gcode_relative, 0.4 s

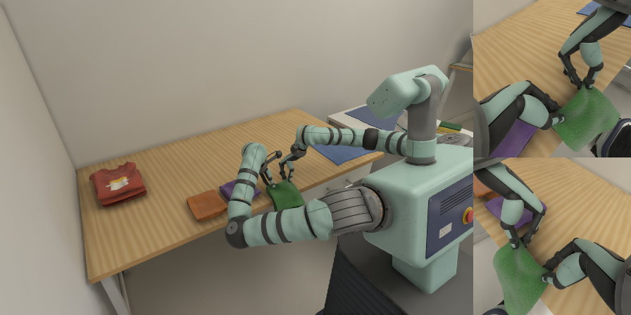R 501 104 821, -46 26 -85, 88 25 -40, 3, tips 10 26 104, 18 39 104, 7 43 105. L 499 178 821, -46 -27 -84, -88 25 40, 3, tips 15 -26 105, 19 -41 105, 3 -42 103. Base. Camera -200 691 1523, 74 -38 -55, -48 -88 -4

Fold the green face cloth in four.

T1 G91 G1 X42.7 Y0.4 Z-4.1 A0.0 B1.4 C0.0 S0.0
T2 G91 G1 X43.5 Y-0.1 Z-3.7 A0.0 B1.5 C0.0 S0.0
